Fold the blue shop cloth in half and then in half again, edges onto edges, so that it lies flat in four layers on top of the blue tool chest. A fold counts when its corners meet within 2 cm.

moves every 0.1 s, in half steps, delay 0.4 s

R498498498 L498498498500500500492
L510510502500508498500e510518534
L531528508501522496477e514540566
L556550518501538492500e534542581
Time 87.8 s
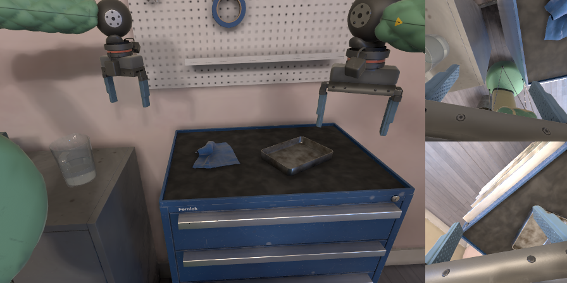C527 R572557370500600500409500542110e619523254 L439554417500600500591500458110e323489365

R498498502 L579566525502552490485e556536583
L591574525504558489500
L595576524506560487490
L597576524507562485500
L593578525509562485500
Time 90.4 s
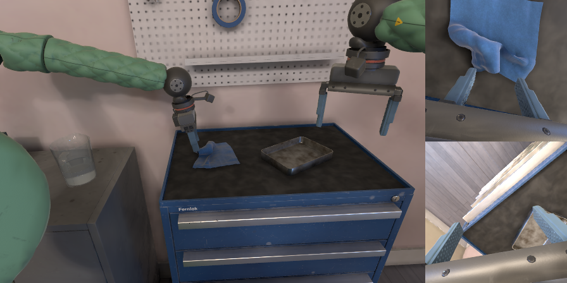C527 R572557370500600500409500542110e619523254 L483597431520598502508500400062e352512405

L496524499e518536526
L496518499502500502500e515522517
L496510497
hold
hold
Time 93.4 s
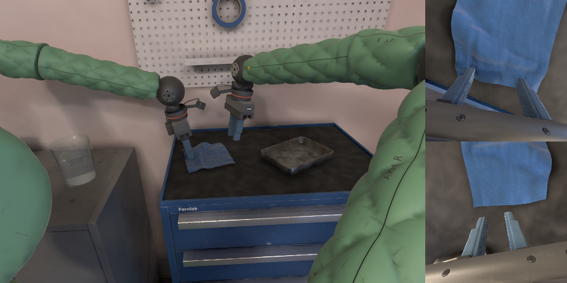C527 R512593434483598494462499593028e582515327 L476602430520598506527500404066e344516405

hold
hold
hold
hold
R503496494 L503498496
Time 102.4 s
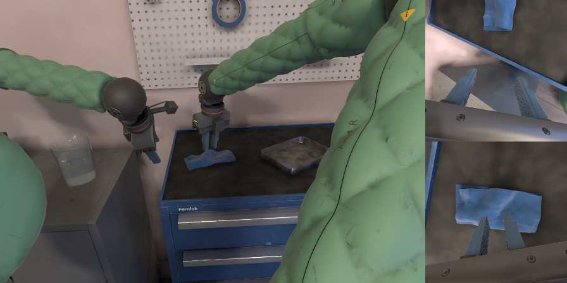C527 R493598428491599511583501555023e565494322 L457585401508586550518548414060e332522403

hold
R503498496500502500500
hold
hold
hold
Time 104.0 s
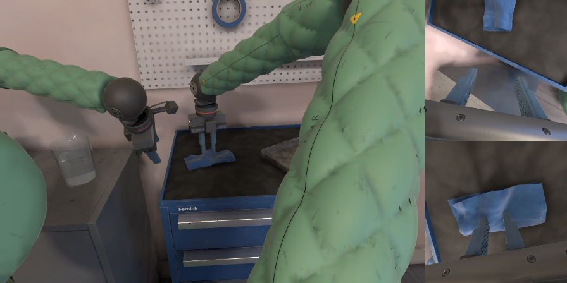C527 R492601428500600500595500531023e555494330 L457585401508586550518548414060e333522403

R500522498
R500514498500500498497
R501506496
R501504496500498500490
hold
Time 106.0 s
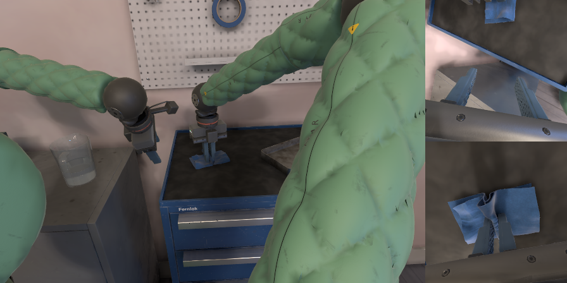C527 R493609427500600500593500536009e556498332 L457585401508586550518548414060e333522403

R503492496497510508500
R501478496495518515500
R502464498491514527500
R500454498490504533500e563550499 L503496496
R502452498491502539500e567558500
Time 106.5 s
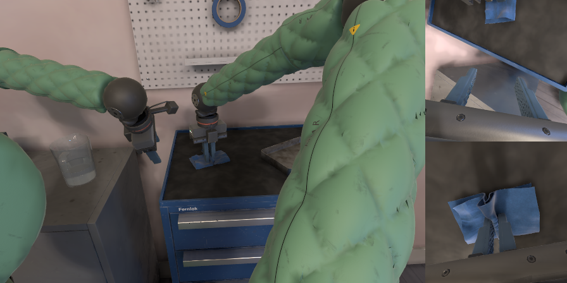C527 R493609427500600500593500537009e557498332 L457585401508586550518548414060e333522403

R500452502491500539500
R495454505489500539500
R492460511489500539500
R492470513489500539495
R491480515491500539495
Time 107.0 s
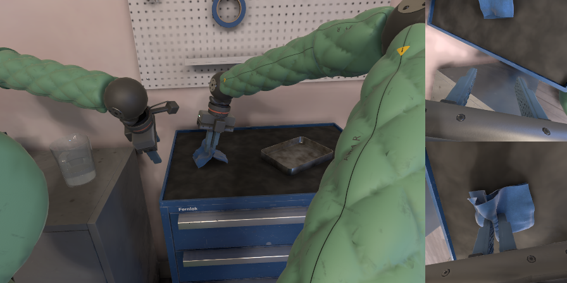C527 R493599428473596492592529527009e570505329 L458584401507586550518548414060e333522403

R491488517491500539495
R495494517489500539500
R504502513489500539500
R514508511489500539500e531594522
R527516509492500535500e528586515
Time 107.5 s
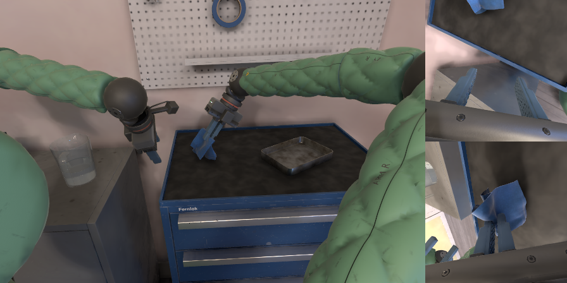C527 R491592431442580483576561523007e584522331 L457585401508586550518548414060e333522403

R535520507493500527500e522578514
R545522508497500516500
R545522508
R545520510500500498500
R545522508501500496500
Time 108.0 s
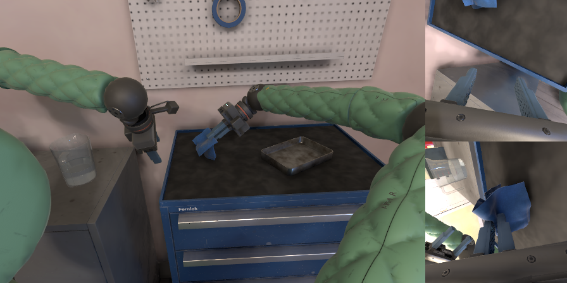C527 R494594435420555476552584516007e592543335 L458585401508586550518548414060e333522403

R545522510501500492500
R541522508504500489500
R535518507504500489500
R530512505501500492513
R516504501501500496500e490502512
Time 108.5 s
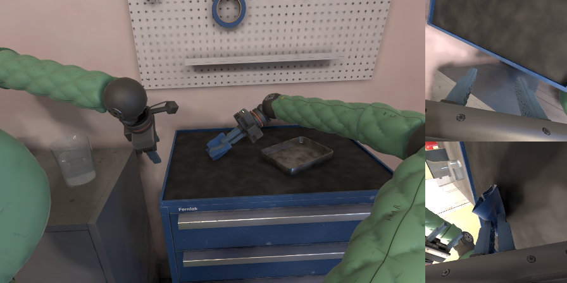C527 R506601439419553475550585515007e596552335 L457584401508586550518548414060e332522403

Re492504511
hold
hold
hold
R500496498
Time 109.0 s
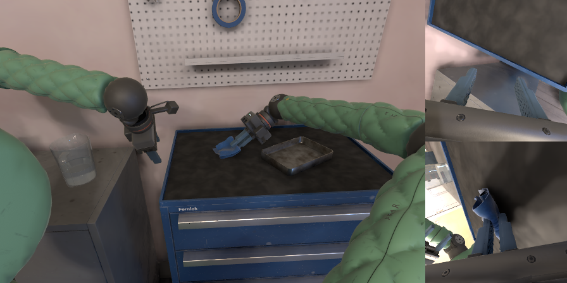C527 R513605441422559476556581517019e596551335 L458585401508586550518548414060e332522403

R500496498
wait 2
R514496501
R528492505
R535484507
R534476504501500496507
R520470500506500479500
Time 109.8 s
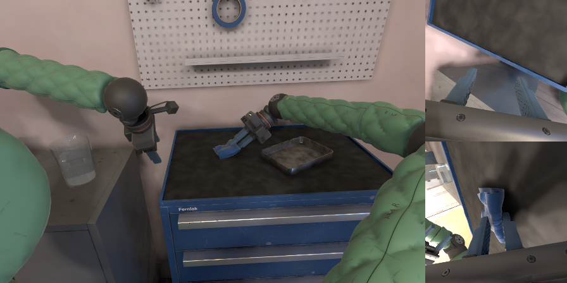C527 R513605441423559476556581517020e596551335 L457585401508586550518548414060e332522403

R503466492511500461513
R486468485515500452500e460408497
R477478480515500450507e452402495
R470488476513500450500
R470496474513500450500
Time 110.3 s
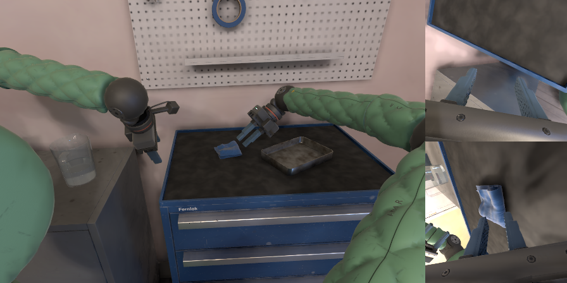C527 R520600443429566478564575519033e596548334 L458585401507586550518548414060e332522403

R470506474513500450500
R472512475513500450500
R477518480513500452500
R484522485512500455503e429452520
R491528492509500471500e467496524
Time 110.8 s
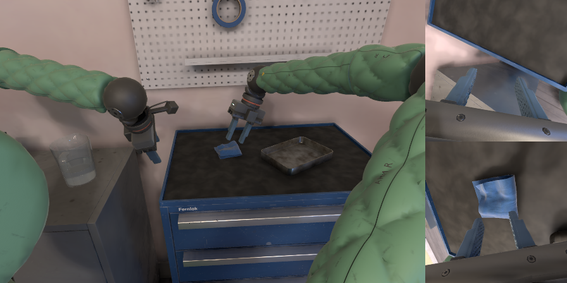C527 R514597438465593489589536527040e584521330 L457585401508586550518548414060e332522403

R499532496504500489500e499526526
R507530497
R503524496
R499516496500500500497
R496508497500500500496
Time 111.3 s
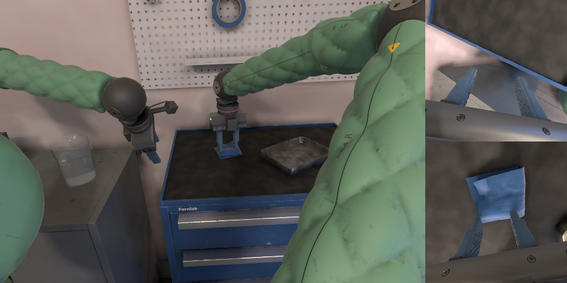C527 R509603434500600500596500529043e569505330 L457584401508586550518548414060e333522403

R498504498500500500509
R501502496
R503490496
R502476500
R498464510
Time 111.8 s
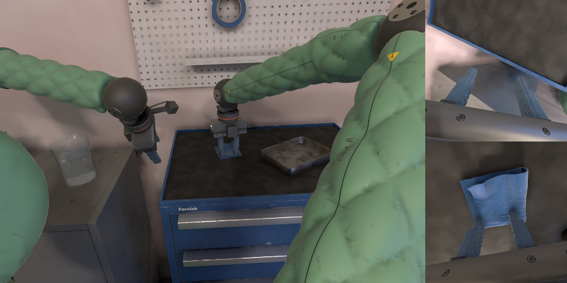C527 R509608434500600500596500528039e570508332 L457584401508586550518548414060e333522403

R494462521
R491472537
R489488549e469524547
R490510545e471528548
R492526531
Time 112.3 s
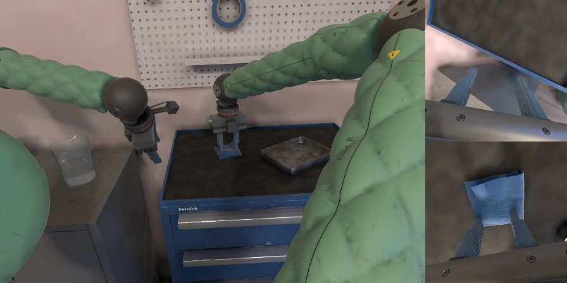C527 R509605435500600500596500528042e569507331 L458585401507586550518548414060e333522403

R497528514
R500522500
R501516496
R501512496
hold
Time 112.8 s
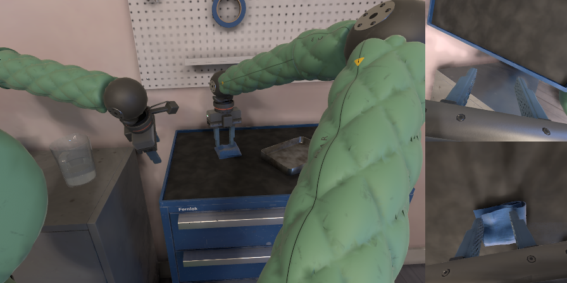C527 R506605447500600499596500529042e563510339 L457585401508586550518548414060e333522403

hold
hold
hold
R500492498
R500478498500500500531
R501464496
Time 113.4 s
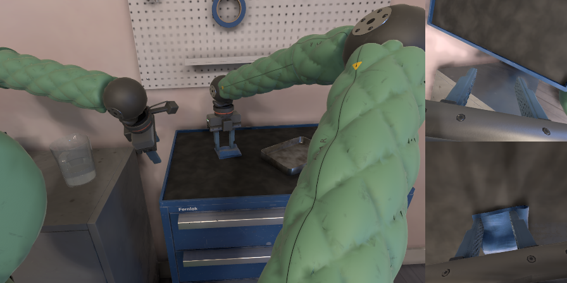C527 R506608447500600500596500528042e564512340 L457584401508586550518548414060e333522403

R501450494500500500540
R502436490500500500540e493488493
R504428489500500500529e494484491
R504438489e495488493
R504454491e496496499
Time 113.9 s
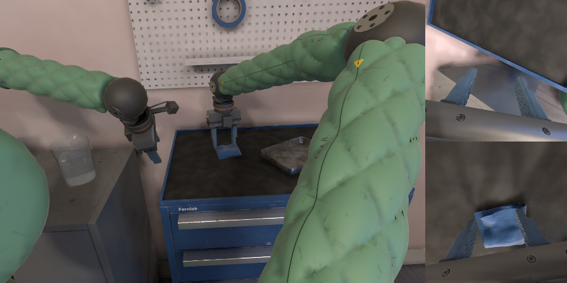C527 R506604447500600500596500528071e563511340 L457585401508586550518548414060e333522403

R501478494e497506508
R501492496e498510512
Re497512514
hold
hold
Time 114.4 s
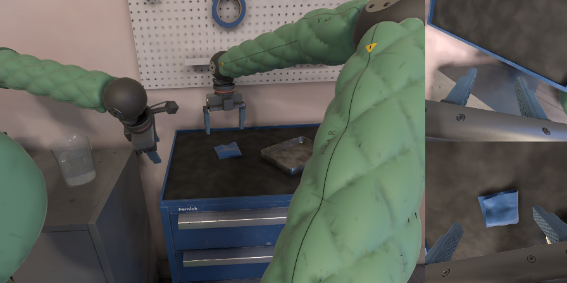C527 R507589445500600500596500528110e563505334 L457585401508586550518548414060e333522403

hold
hold
hold
hold
hold
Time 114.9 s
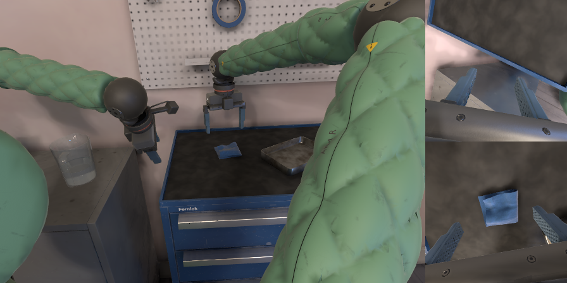C527 R507589445500600499596500528110e563504334 L457585401508586550518548414060e333521403

hold
hold
hold
hold
hold
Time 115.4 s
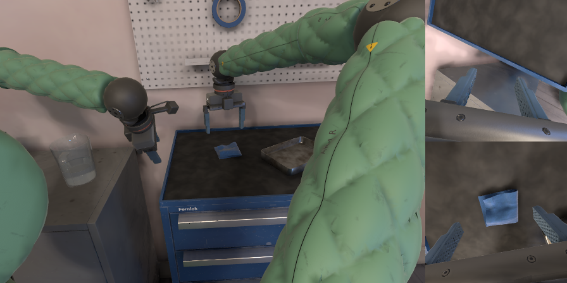C527 R507589445500600499596500528110e563504334 L457585401508586550518548414060e333521403

done
